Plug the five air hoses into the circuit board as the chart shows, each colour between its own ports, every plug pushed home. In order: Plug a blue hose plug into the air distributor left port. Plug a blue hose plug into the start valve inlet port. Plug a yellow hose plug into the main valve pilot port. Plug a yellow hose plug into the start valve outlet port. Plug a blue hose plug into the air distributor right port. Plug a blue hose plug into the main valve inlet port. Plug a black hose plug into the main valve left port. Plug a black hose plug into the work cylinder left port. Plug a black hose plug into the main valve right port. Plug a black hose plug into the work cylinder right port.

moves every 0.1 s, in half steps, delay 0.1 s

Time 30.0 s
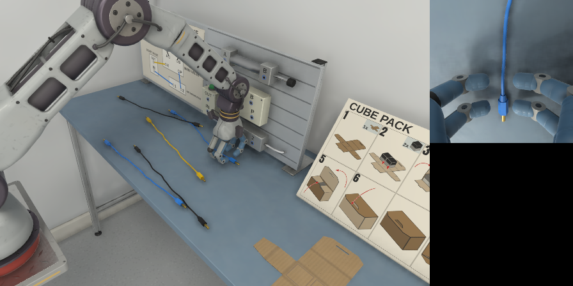C535 R514657458500600500572500569027t518479630i518522630m482522630r482478630e452536414

Rt500502500i500496499m500496499r500504499
Rt500498502i500504502m500505502r500496502
Rt500498502i500503501m500503501r500496502
Rt500499502i500500502m500500502r500500502
Rt500503501i500496501m500496501r500504501
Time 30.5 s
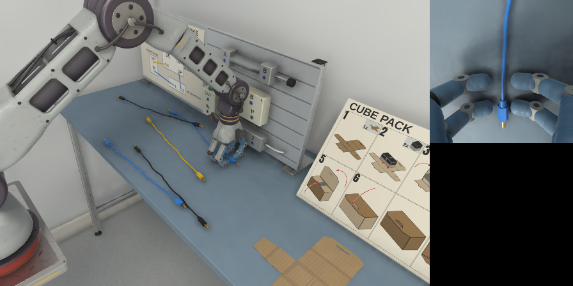C535 R514659458500600500572500569022t518481629i518519630m482520630r482481629e453537415

Rt500505501
Ri500495500m500495500r500505500
Rt500504500i500495500m500495500r500505500
Ri500495500m500495500
Rt500503500i500495500m500495500r500505500
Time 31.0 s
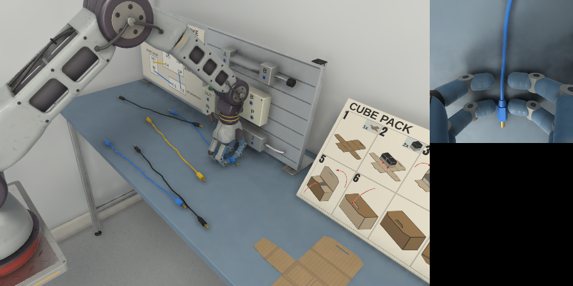C535 R513659458500600500572500569013t518485630i518514631m482515631r482486630e453537415

Rt500503500i500495500m500500499r500499500
Rt500503500i500495500m500501500
Rt500504500i500495500r500499500
Ri500495500
Rt500504500i500495500
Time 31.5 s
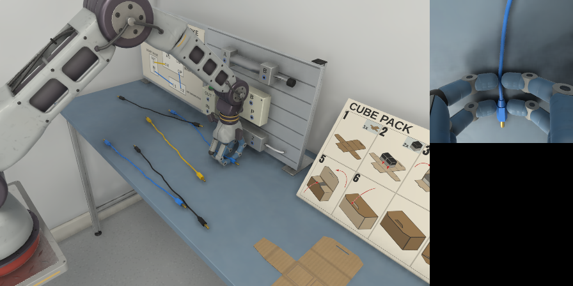C535 R514659458500600500572500569002t518490630i518508631m482514631r482486630e453537415

Rt500504500i500495500
Ri500494500
Rt500503497i500493496m500493497r500506497
Rt500513491i500480485m500480488r500520488
Rt500519485i500472476m500473480r500527480
